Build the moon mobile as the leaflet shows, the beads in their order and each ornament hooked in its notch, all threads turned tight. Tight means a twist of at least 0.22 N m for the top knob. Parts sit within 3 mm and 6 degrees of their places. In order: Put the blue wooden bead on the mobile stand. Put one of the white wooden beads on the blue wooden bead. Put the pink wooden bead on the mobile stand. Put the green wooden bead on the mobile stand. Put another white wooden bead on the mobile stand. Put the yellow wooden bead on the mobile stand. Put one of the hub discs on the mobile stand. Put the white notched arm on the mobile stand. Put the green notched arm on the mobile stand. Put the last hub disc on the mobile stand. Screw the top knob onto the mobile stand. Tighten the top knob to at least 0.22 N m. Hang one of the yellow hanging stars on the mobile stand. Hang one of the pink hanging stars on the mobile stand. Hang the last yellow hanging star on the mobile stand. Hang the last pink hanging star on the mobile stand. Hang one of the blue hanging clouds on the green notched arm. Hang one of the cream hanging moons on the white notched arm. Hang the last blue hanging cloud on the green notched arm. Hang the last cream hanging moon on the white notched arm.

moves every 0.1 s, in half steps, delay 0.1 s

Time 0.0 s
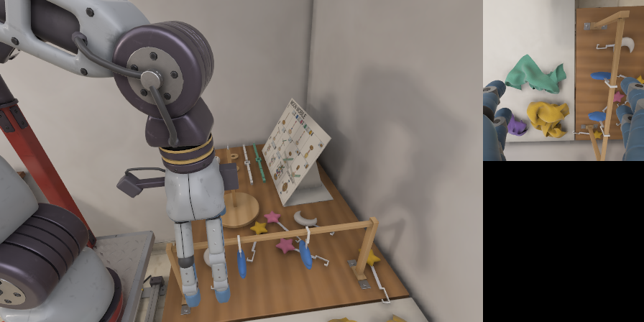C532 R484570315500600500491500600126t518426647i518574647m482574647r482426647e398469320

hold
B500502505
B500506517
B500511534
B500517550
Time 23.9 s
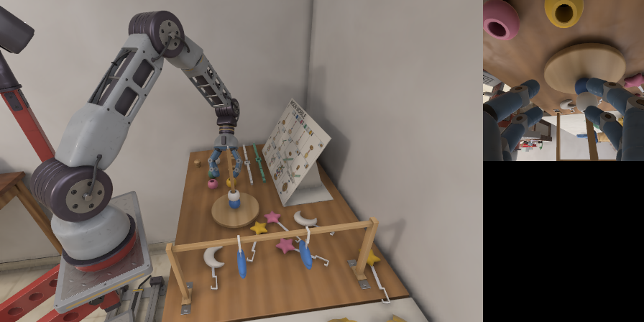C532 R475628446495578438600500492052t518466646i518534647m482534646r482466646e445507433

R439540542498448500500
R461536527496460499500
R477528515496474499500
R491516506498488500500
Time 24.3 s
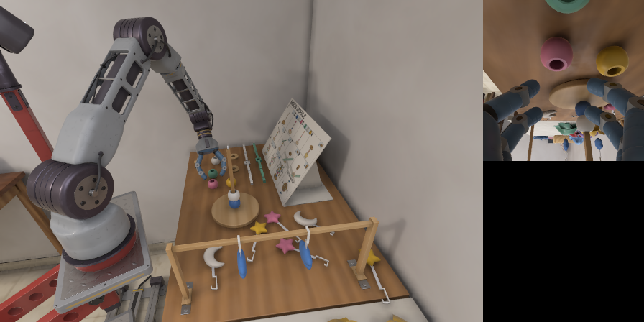C532 R463636455519577439596500529053t518466646i518534647m482534646r482466646e432510443

hold
hold
hold
R500508498502500500500
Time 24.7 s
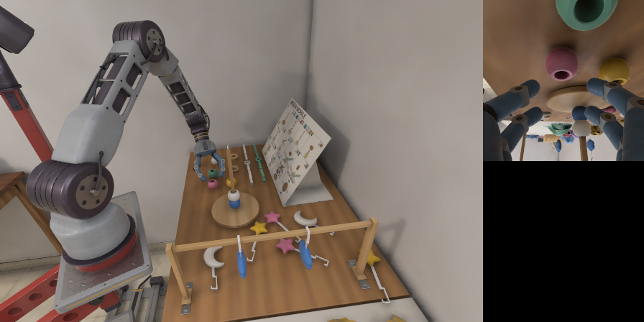C532 R462638456522576439594500534053t518466646i518534647m482534646r482466646e430512444

R500516498
R499528496
R500534498t500501500i500498500m500499500r500501500
R500532498t500505500i500495500m500495500r500504500
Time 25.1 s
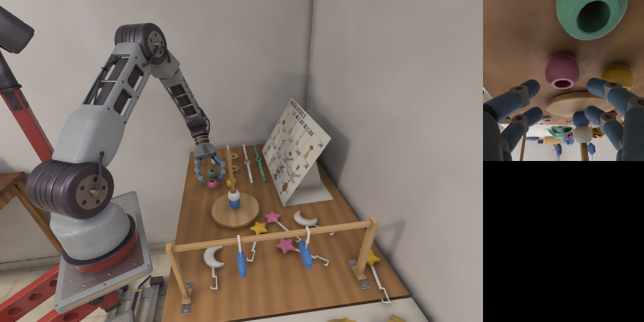C532 R462642455522577440594500534052t518466646i518534647m482534646r482466646e431513446

R500522500
R500510500t500505500i500495500r500504500
R500504500t500505500i500495500m500496500r500504500
Rt500505500i500495500m500495500r500504500
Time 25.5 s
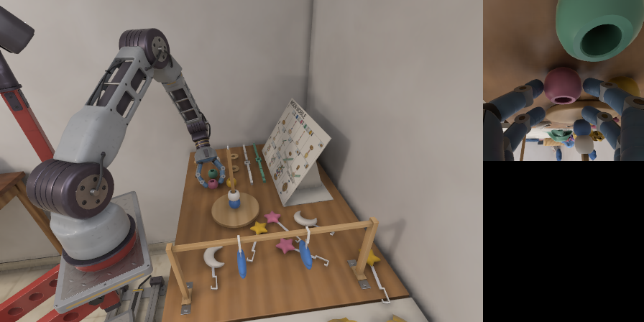C532 R462646455522577440594500534041t518472646i518529647m482529646r482470646e432517448

Rt500505500i500495500r500504500
Rt500499500i500499500m500496500r500504500
Rm500496501r500504501
Rm500496501r500504501
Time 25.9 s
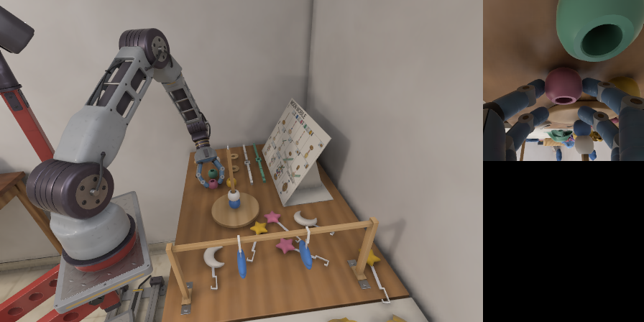C532 R462646455522577440594500534039t518472647i518528647m482524646r482475646e432517448

Rm500495500r500504500
Rm500494500r500506500
Rm500494500r500506500
Rm500494500r500505500
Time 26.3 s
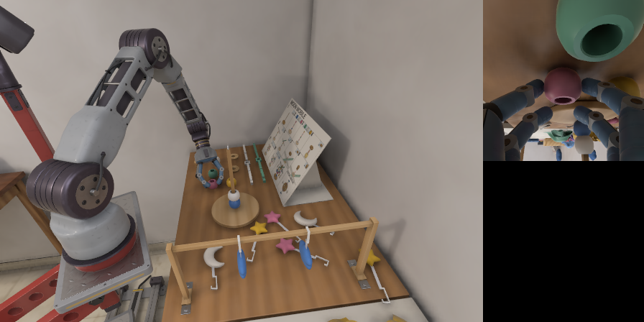C532 R462646455522577440594500534040t518472647i518527647m482519647r482480647e432517448

Rm500494500r500506500
Rm500494500r500506500
Rm500494500r500506500
Rm500494500r500506500
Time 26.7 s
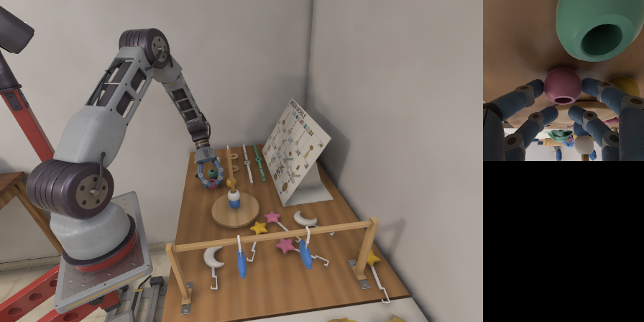C532 R462646455522577440594500534040t518472647i518527647m482512647r482486647e432517448

Rm500494500r500506500
Rm500494500r500506500
Rm500498499r500504499
Rt500506499i500490498m500492496r500508496
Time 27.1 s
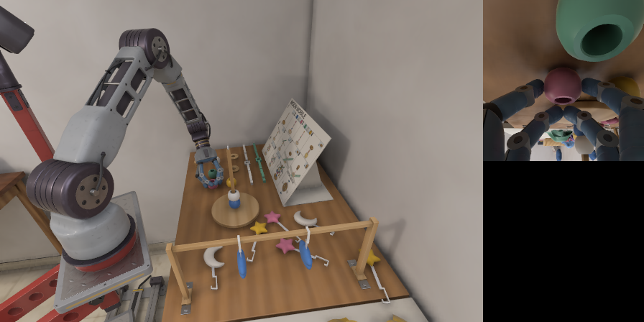C532 R462646455522577440594500534040t518472647i518527647m482506648r482492647e432517448

Rt500512497i500482495m500484491r500515492
R500498500t500516495i500477492m500479488r500520489
R502482498500504500500
R503460495502510500500t500516495i500478492m500479489r500520489
R509426486502518498500
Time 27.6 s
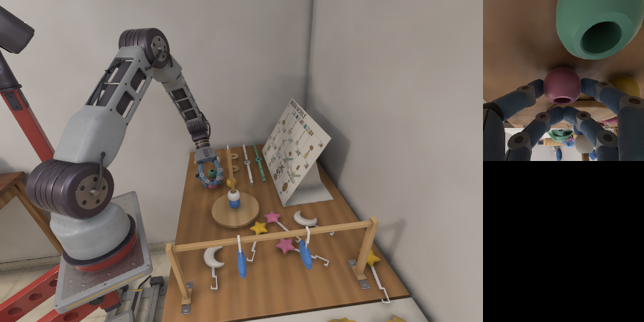C532 R462644455521577440595500532035t518474646i518525646m482505646r482494646e432514446

R515400476501528494500
R523384466500536492500
R528380459500544492500
R533378454499548494500
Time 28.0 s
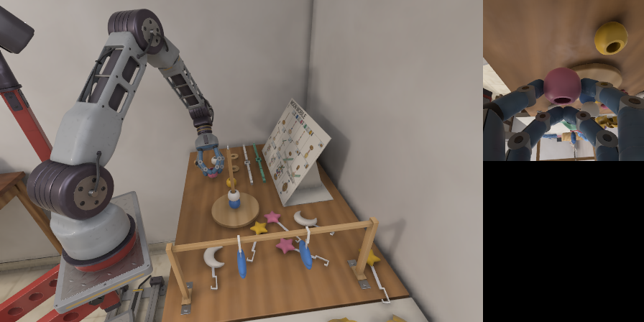C532 R464626451513577438599496515035t518474646i518525646m482504646r482494646e433504436

R535378452499552496500
R536380447500554498500
R537382443502554502500
R542388438503550503500
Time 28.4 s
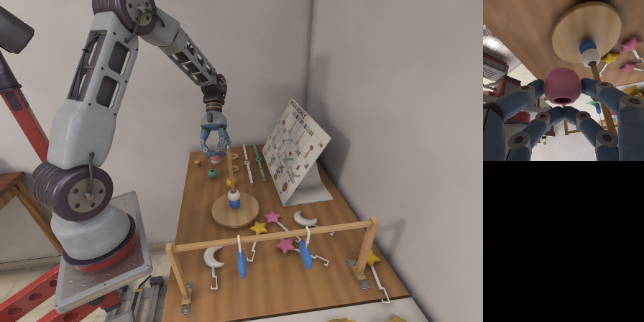C532 R471601440492578437597492479035t518474646i518525646m482504646r482494646e436491419

R543394432501546506500
R544416427502540508500
R542442428502536508500
R533474444499526506500
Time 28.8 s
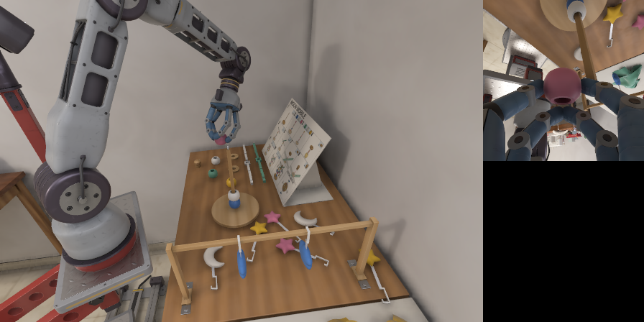C532 R478579427470579446585497448035t518474646i518525646m482504646r482494646e439484403

R521494465499518504500
R511504483
hold
R500502500498500500500
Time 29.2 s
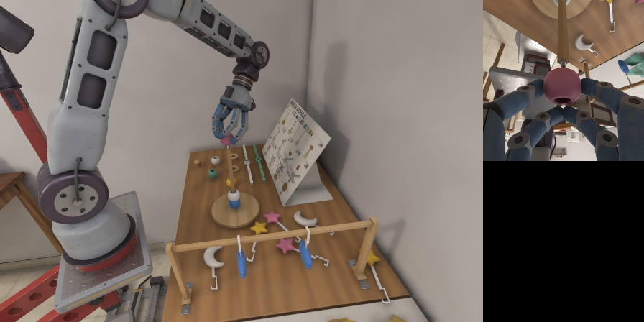C532 R483576418460578452577500436035t518474646i518525646m482504646r482494646e443483397

hold
hold
R500502500
R500508500
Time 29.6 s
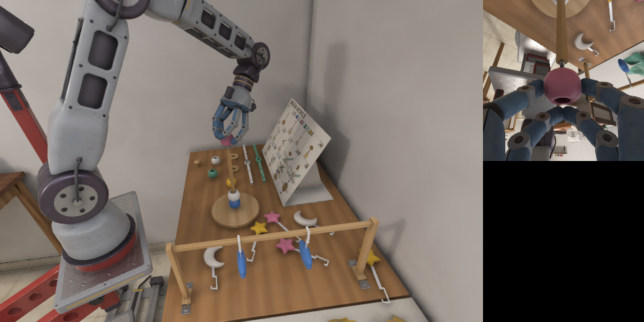C532 R483576418459577451577499436035t518474646i518525646m482504646r482494646e443484398

R500514500500500502500
R500522500
R502530500500500502500
R500536500
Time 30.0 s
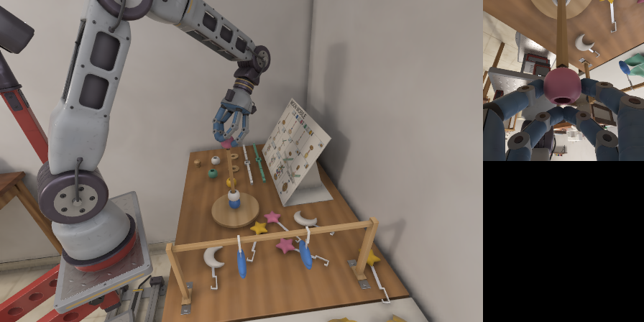C532 R483579418459577451577500436035t518474646i518525646m482504646r482494646e444484398

R500548500
R500560500
R500576500
R500584500
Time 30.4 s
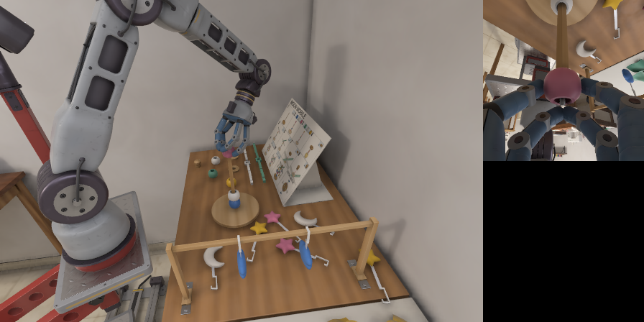C532 R483589418458577451577501436035t518474646i518525646m482504646r482494646e448487401

R500590500
R500590500
R500588500
R500582500t500512496i500484495m500484492r500515492
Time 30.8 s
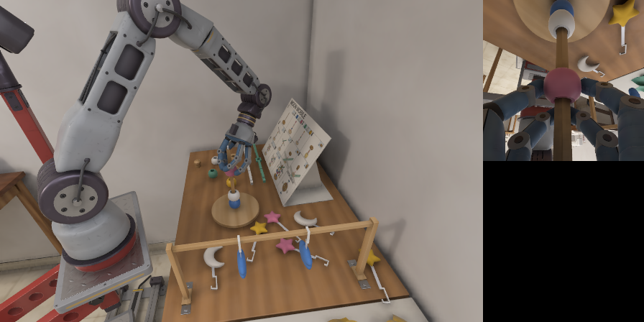C532 R483607418458576451577501436035t518474646i518525646m482504646r482494646e455495407

R500566500t500504499i500494499m500494498r500505498
R500550500t500499500i500501500m500501500r500499500
R500530500
R500516500t500499500
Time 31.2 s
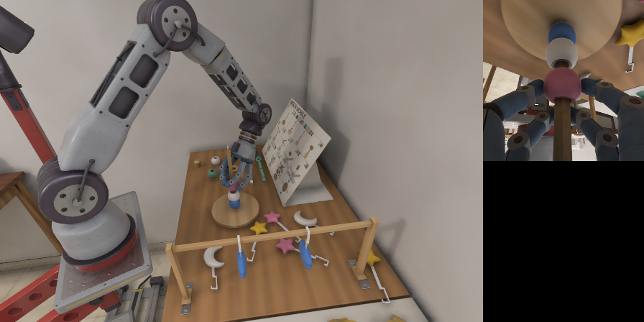C532 R483622418458576451577501436038t518472647i518526647m482506647r482492646e462502412

Ri500500499m500501500r500500499
Rt500497500i500502500m500502500r500498500
Rt500493500i500507500m500508500r500492500
Rt500490500i500510500m500515500r500484501
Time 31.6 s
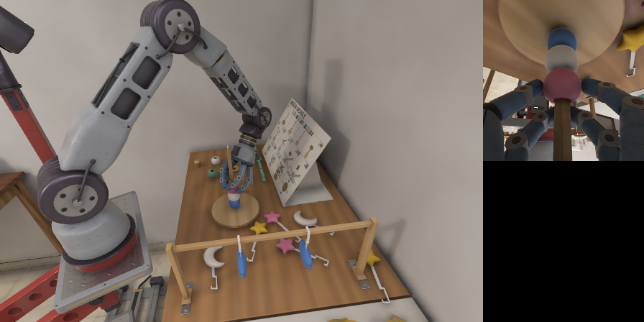C532 R483623418458577451577501436042t518470647i518528646m482507647r482491646e462503412

Rt500491500i500509500m500519500r500481500
Rt500496500i500505500m500518500r500482500
Ri500501500m500514500r500488500
R500500502t500502500i500499500
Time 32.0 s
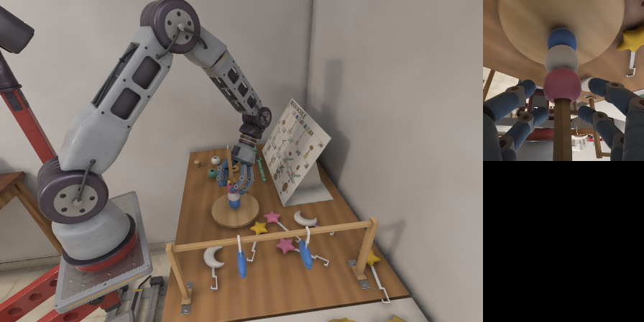C532 R483623418458577451577501436060t518461647i518537646m482527647r482471646e462503412

R506498509t500503500i500498500
R513494522500498500500t500503500i500497500
R518486547500490500500t500503500i500497500
R518482574500482498500i500498500m500499500r500501500
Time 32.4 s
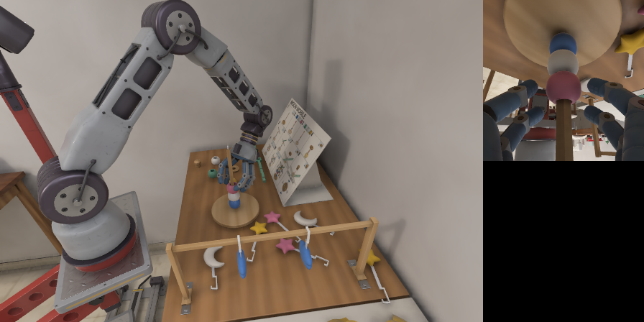C532 R486622423460577450578501438054t518464647i518534646m482533647r482467647e462504414

R497488599498476498500i500499500m500501500r500499500
R471500611496474499500t500501500
R443516617496474501500
R428528614499476504500r500499500
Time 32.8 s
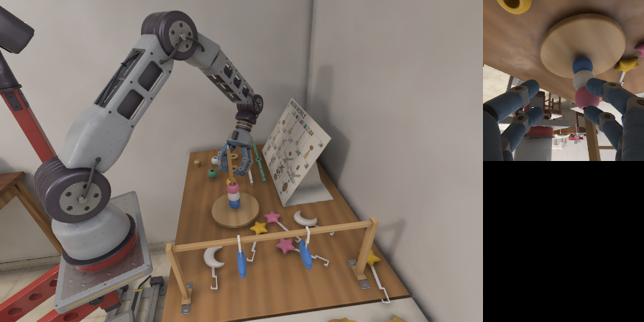C532 R483621442469576443587499451052t518466647i518534646m482533647r482467647e458508424

R421536609501476504500
R422542605502474502500
R424548596504472499500
R434554582504472499500
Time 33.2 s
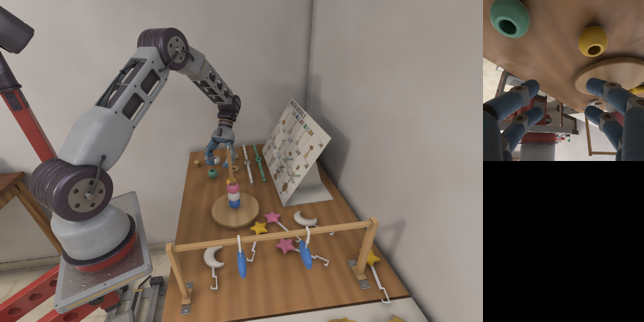C532 R467628464479576438595500468052t518466647i518534646m482533647r482466647e447517440

R453548557502478500500
R473540535502486500500
R489522515502494500500
hold
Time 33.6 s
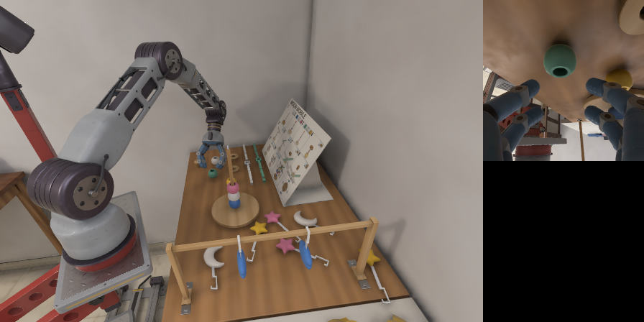C532 R459638475488576437598500482052t518466647i518534646m482533647r482466647e439526451

R500500498500500500500
hold
hold
R500506500
R500516498
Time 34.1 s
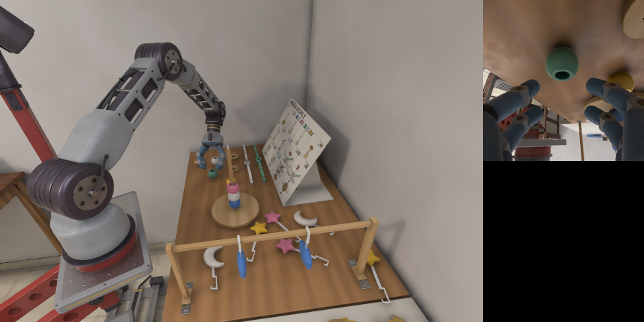C532 R459638475488576437598500482052t518466647i518534646m482533647r482466647e439526451

R499528496
R499534496t500502500i500498500m500498500r500502500
R500532498t500505500i500495500m500495500r500505500
R500522500t500505500
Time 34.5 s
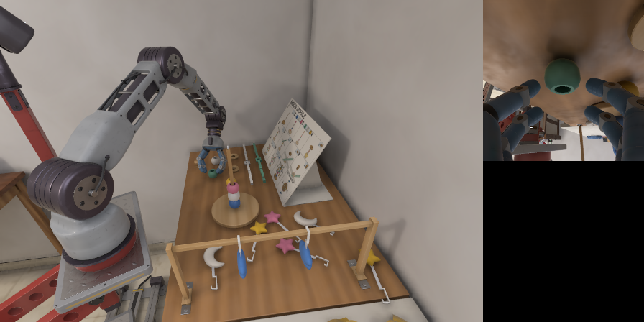C532 R458645474488576436598500482048t518468647i518532647m482532647r482468647e439530453

R500510500t500505500i500495500m500495500r500505500
Rt500505500i500495500m500495500r500505500
Rt500505500i500495500m500495500r500505500
Rt500502500i500495500m500495500r500505500
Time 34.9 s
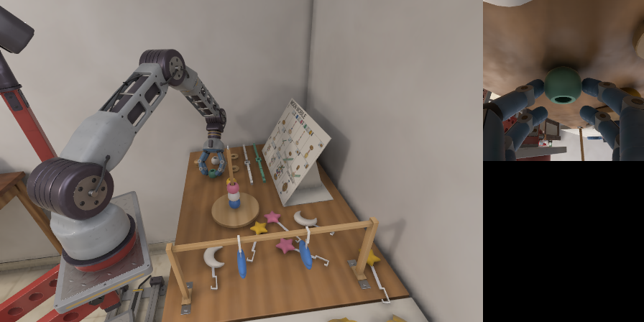C532 R458646474488576436598500482039t518473647i518528647m482527647r482473647e440531453

Rt500500499i500501500m500495500r500505500
Rm500495500r500505500
Rm500495500r500505500
Ri500499500m500495500r500505500
